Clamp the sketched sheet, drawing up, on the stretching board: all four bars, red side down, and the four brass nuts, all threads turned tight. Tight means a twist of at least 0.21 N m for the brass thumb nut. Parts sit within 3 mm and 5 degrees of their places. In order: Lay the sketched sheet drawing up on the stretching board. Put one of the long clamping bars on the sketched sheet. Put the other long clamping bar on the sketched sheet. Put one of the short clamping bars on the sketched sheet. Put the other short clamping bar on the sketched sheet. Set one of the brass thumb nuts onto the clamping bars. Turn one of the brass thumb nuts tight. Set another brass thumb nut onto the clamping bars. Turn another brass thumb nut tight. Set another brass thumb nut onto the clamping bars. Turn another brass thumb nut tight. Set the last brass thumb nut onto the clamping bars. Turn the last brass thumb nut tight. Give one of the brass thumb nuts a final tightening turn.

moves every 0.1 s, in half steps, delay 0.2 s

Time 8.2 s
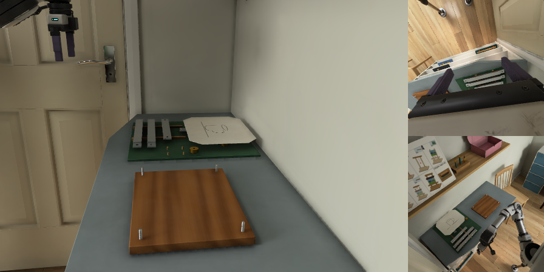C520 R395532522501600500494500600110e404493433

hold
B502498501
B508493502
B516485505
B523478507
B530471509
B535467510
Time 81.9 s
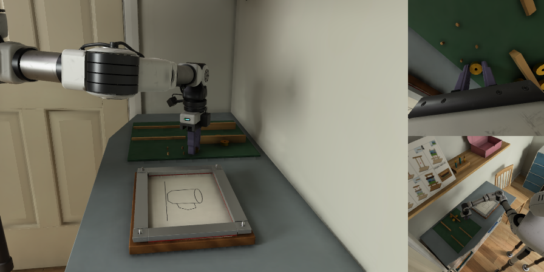C520 R499595488501600500535500594027e462523406

R516444457500474500500
R527462433500458500500
R535480413500444500500
R541488403500438500500
R541488403498438501500
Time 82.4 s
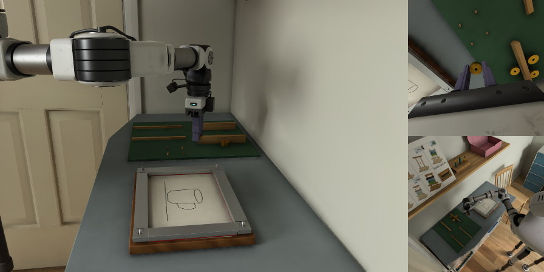C520 R504581477501600500511500599027e457517397

R536488409498440501500
R533490418498446501500
R525492440500460500500
R515494462500474500500
R509498481499488498500
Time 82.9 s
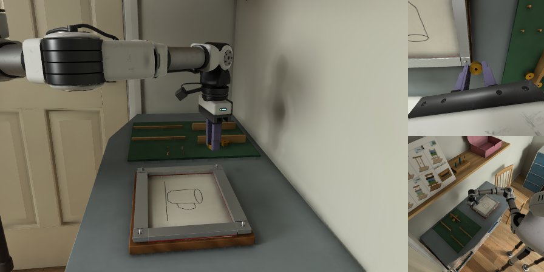C520 R513578453501600500459501591027e450517387

hold
hold
hold
hold
hold
hold
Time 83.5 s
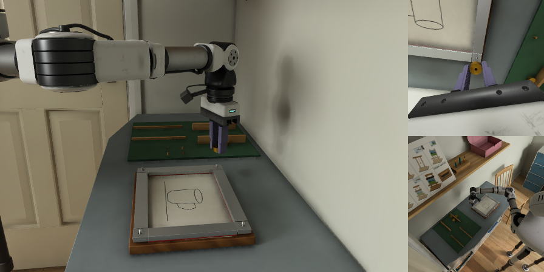C520 R515578449501600500452501588027e449517386

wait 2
R498522501501500502500
R497542499
R497544499501500502500
R498532501
R500522500
R500514500
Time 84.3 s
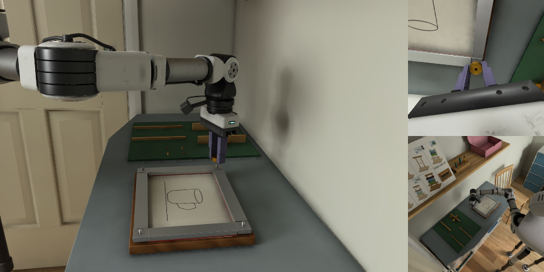C520 R514586449500600500452500588027e450521386

hold
hold
R500502500500548500500
R500502500498596501500e500506500
R499502498498614501500
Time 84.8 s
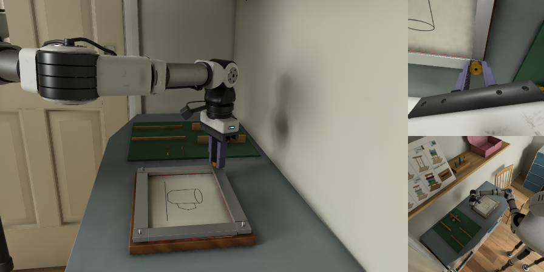C520 R515588449500600500464500593027e450522386

R499502498498616501500
R499502498498618501500
R499502498498618501500
R499502498498618501500
R499502498498616501500
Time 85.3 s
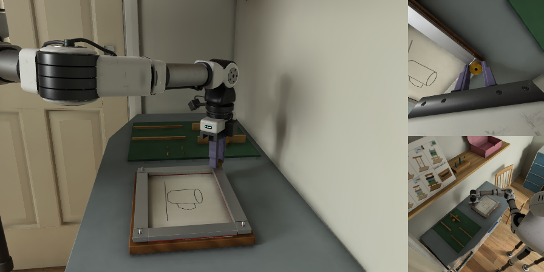C520 R515588449500600500566500575027e450522386

R499502498498616501500
R499502496499618503500
R499502496499618503500e500500500
R497502497497618503500
R497502499497616503500
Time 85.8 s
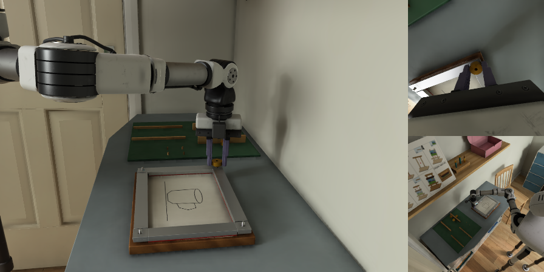C520 R515588449501600501597500476027e449521386

R497502499499616503500
R497502499498618501500e500500500
R497502499499618503500
R497502499499616503500
R497502499498616501500
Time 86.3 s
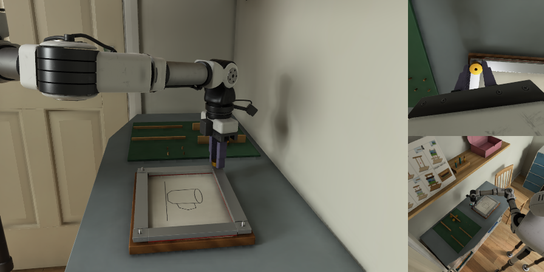C520 R515588449500600500523500403027e450520386

R497502499498618501500
R497502499499618503500
R497502499499616503500e500502500
R497502499499616503500
R497502499499618503500
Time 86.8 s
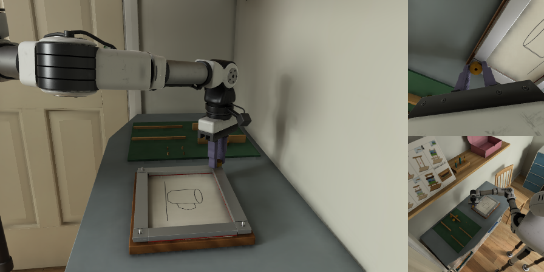C520 R515588449501600500424501435027e450519386

R497504499497618503510
R497504499497616503509
R497502499499600503500
R497502499499518503500
R500502500501430502500
